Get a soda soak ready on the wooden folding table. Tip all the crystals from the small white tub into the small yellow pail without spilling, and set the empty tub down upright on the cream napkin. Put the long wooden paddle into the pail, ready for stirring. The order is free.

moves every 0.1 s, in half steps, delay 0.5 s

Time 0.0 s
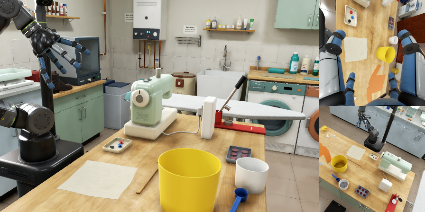C517 R425539482562576519553477419150t500414647i586500647m500586647r414500647e330563462

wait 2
R500498500500502500500
R501494501499504499500
R501490501497508500500
R503486503496510499500
R504482504494514500500
R507478507494518500500
R509474508493522499500
R512470508491524498500
R513466509490526496500
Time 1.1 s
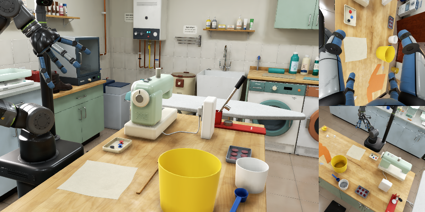C517 R425538482563576517551476417150t500414647i586500647m500586647r414500647e329561463

R516464512490528496500
R518462516489532498500
R524460519487534496500
R528458523486534495500
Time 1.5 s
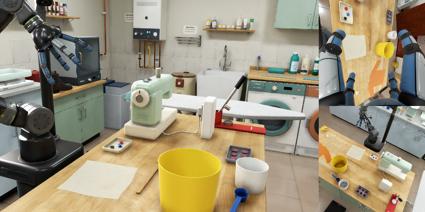C517 R426535483564577509544474414150t500414647i586500647m500586647r414500647e329557467

R534456525485534492500
R538458529485536492500
R544460532485536492500
R553462534484536491500e529440578
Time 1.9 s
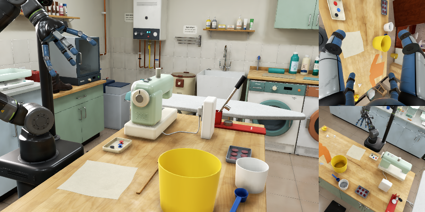C517 R429528484565575492527467409150t500414647i586500647m500586647r414500647e329547476

R560466535484536488500e535440580
R568472538484536488500e542444582
R575478539484534488500e553446578
R584486541484532488500e562450578
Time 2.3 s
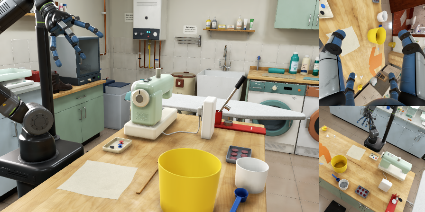C517 R434521487564572475509460409150t500414647i586500647m500586647r414500647e330540483

R591492540482530487500e569454576
R600502539482528487500e577458573
R606512535485526487500e584464568
R613524530487524488500e592470562
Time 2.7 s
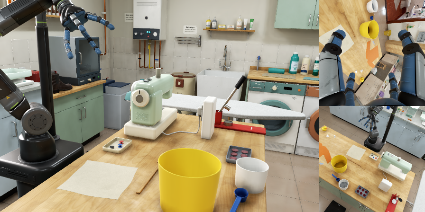C517 R443515492561566455488452413150t500414647i586500647m500586647r414500647e336530496

R617536526488522486500e598476556
R621548521490520488500e603482550
R624560515491518489500e607490543
R625572508494516489500
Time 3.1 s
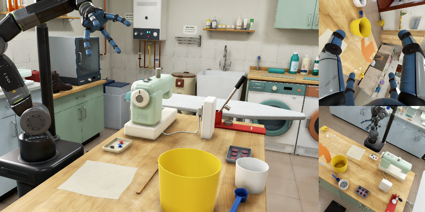C517 R460513499554555437467445423150t500414647i586500647m500586647r414500647e351520512

R625582503497514489500
R623592496501512487500
R623602490506510487500e611516509
R620612484515510487500
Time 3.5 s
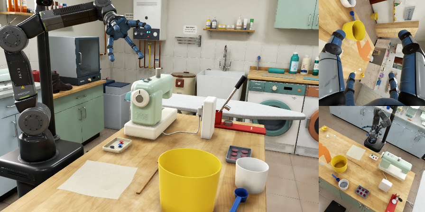C517 R476518503549548428455443431150t500414647i586500647m500586647r414500647e364517519

R619620482523510483500
R615626478532510480500e604534481
R611628476540512477500e599538471
R606630472550514475500e593542463
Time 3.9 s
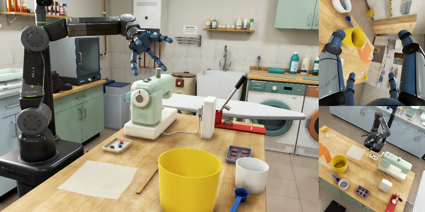C517 R497530504545543422445444437150t500414647i586500647m500586647r414500647e383517525

R602626471555518472500e586544459
R596622469562520470500e578548452
R590614466565524467500e570550447
R586604462568526467500e562550443
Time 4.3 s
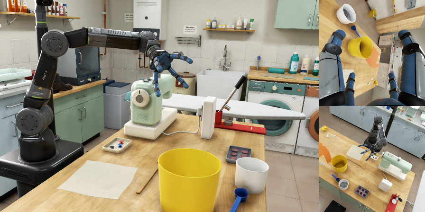C517 R520553500544549425435460435150t500414647i586500647m500586647r414500647e405523523

R580594459566530466500e555550442
R573582455565532467500e547550440
R564574453564532469500
R559564450561532469500
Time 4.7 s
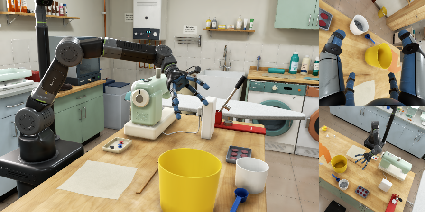C517 R535572496546562436426487434150t500414647i586500647m500586647r414500647e416529518

R553554448557532470500
R546546447551532473500
R540540447547530475500e517542448
R533534449543528480500
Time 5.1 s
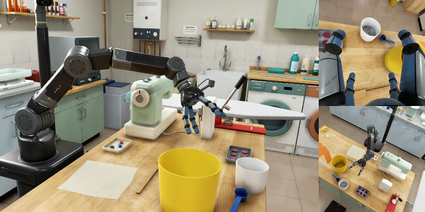C517 R549589490550574454417525451150t500414647i586500647m500586647r414500647e427537508

R527528452537524480500
R523522456532522483500
R518518462528518485500
R514514467522516488500
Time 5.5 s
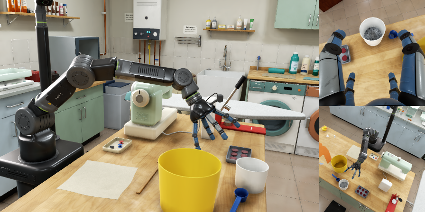C517 R559599481556578471417554483150t500414647i586500647m500586647r414500647e432547498

R510510474517512491500
R508506483511508494500
hold
hold
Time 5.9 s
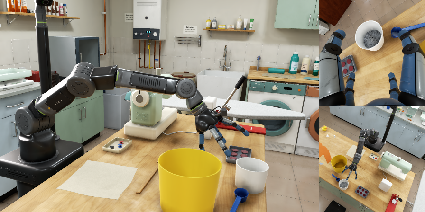C517 R564604473561576479423564508150t500414647i586500647m500586647r414500647e434552491

hold
hold
Rt500509504i495500502m500495502r505500502
Rt500540510i477502508m500477508r523501508
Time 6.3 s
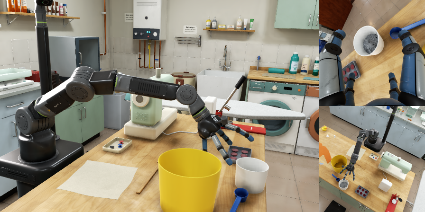C517 R565606469564575482428566519150t500414647i586500647m500586647r414500647e434554489

Rt500572506i454503510m499454510r546502510
Rt500592487i442504506m499442506r558503506
Rt500577474i458503502m499458502r542502502
Ri478502499m500478499r522501499
Rt500518487
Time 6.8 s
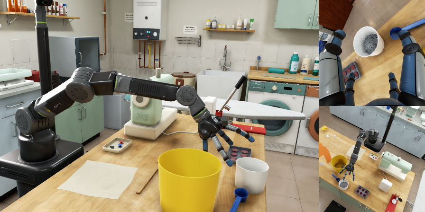C517 R565606469564575483428566520148t500419649i583500648m500583648r417500648e434554489

Rt500504497i496500498m500495498r504500499
Rt500496502i492498490m500489490r508499490
Rt500487507i493496472m501489472r511498472
Rt500479511i500496459m501492457r500498458
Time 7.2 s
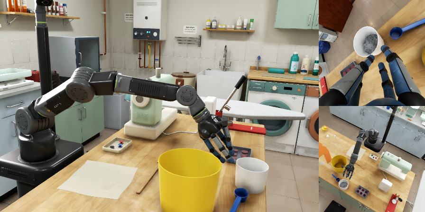C517 R565606469564575483428566519000t500519639i529504656m499529656r471503656e434554489

Rt500481510i506497464m501494461r494498466
Rt500485508i506499482m501492470r491499482
Rt500492502i505500496m500504492
Ri503500497m500505497r496500497
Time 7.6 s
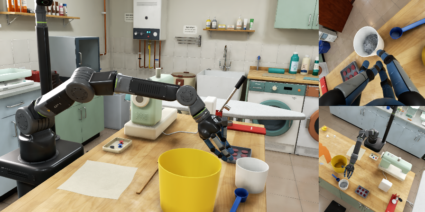C517 R565606469564575483428566519000t500522636i518504650m499525652r482502651e434554489

Ri503500497m500503497r498500496
R510504501t500500501
R527512503
R547522505
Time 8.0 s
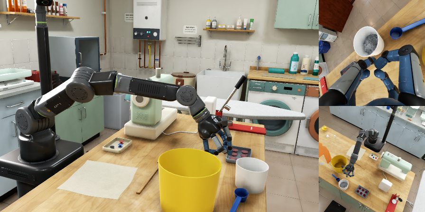C517 R565606469564575483428566519000t500504645i520500611m500519612r481500613e434554489

R563532506
R557544506
R541558505
R521564500500500497500
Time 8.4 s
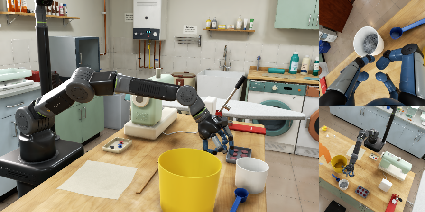C517 R566606469564575483428566519008t500499646i523500608m500523608r477500609e434554489

R510564501
R495552506
R480536517
R466520529
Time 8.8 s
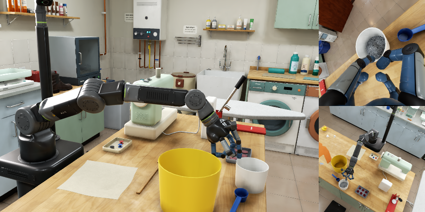C517 R575612470564575483428566520007t500500647i523500608m500523608r477500608e445570494

R456510533
R455504532
R457502529
R470488518
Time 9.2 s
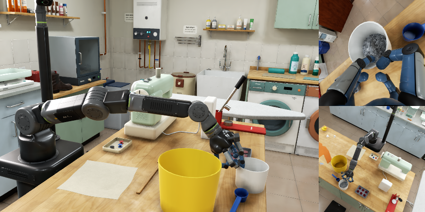C517 R577621470565574483428567520007t500500647i523500608m500523608r477500608e446572493

R486470512
R497444503501502501500
R500424500503504500500
R493430496515516498500
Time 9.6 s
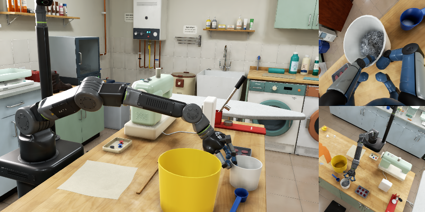C517 R570623476565574483429567520007t500500647i523500608m500523608r477500608e439559491

R483458495529534494500
R474484493545550492500
R470498494555562490500
R470502492555562490500
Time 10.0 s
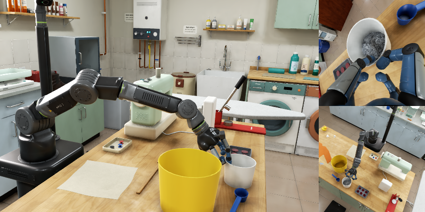C517 R567618478565574483429567520007t500500647i523500608m500523608r477500608e436555492

R473502494549556491500
R478502494538544494500
R483502495528532496500e488490492
R491500498517518496500
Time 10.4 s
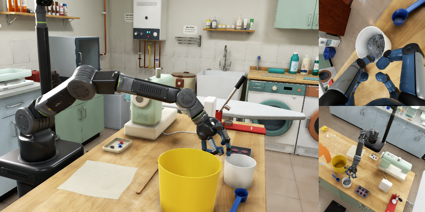C517 R565611477564575483435565540007t500500647i523500608m500523608r477500608e434552492

hold
R500500500503502500500
R500500500
hold
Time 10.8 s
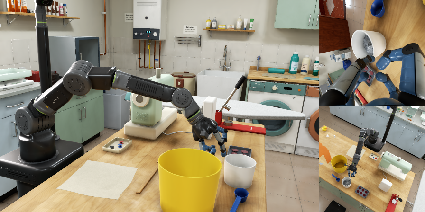C517 R560611476563576484457551575007t500500647i523500608m500523608r477500608e431548492

hold
Rt500498501i500500502m500500502r499500502
Rt500483506i505500515m500505515r494500515
Rt500457509i525500534m500525534r475500534
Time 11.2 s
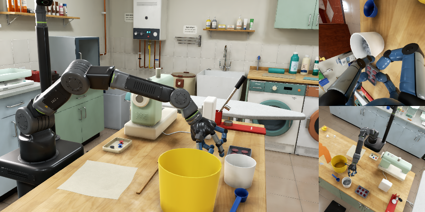C517 R559611476563577485464546581007t500500647i523500608m500523608r477500608e430548491

Rt500431503i550500536m500550536r450500536
Rt500438496i552500522m500552522r448500522
Rt500461493m500536506r464500506
Rt500479493i519500499m500519499r481500499
Ri509500499
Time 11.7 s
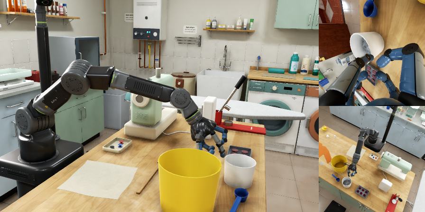C517 R559611476562577485464545581031t500482653i530500625m500530625r470500625e430548491

Rr496500499
R504502498t500505499i496500500m500496500r504500500
R517508496t500507500i495500500
R535520491r504500500
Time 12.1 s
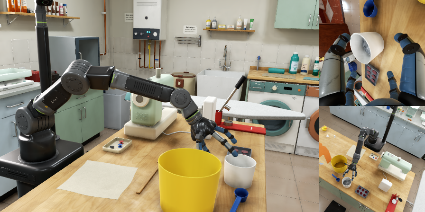C517 R559611476562577485464545581146t500420649i581500647m500582647r418500647e430548491

R555530487i497500499m500497499r504500499
R567542485500500497500t500499500i500501500m500499500r500500499
R567548485t500507502i487500503m500487503r512500503
R559550486t500501500i498500500m500498500r501500500
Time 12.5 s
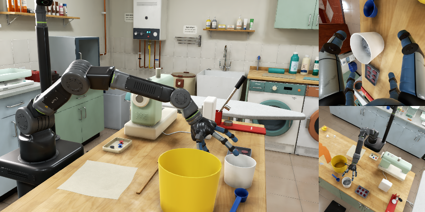C517 R560611476562577485464545581145t500420647i582500647m500582647r418500647e431548491

R546546488t500506501i489500502m500489502r512500502
R532538491t500496498i505500498m500505498r496500498
R518524495t500497499i504500499
Ri505500498m500506498
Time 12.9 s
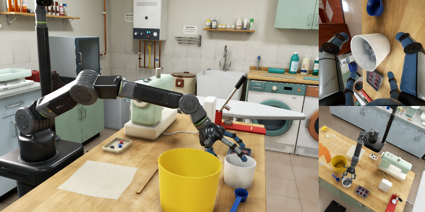C517 R568616474563577485464545582141t500422647i580500647m500579647r421500647e437557491

Ri502500499
Ri502500499r499500500
hold
Rt500503500i501500499m500499500r502500500
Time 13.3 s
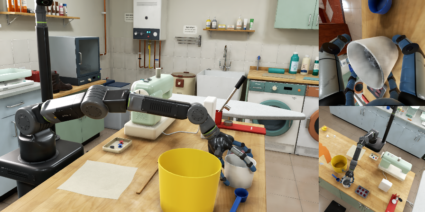C517 R576624472563576485464546582136t500423647i575500648m500575648r426500647e446572494

R501502499t500506500i496500500m500495500r505500500
R501504499r505500500
R503504500500498500500i495500500m500495500r505500500
Rt500502500i495500500m500495500r505500500
Ri495500500m500495500r505500500
Rt500502500i495500500m500495500r505500500
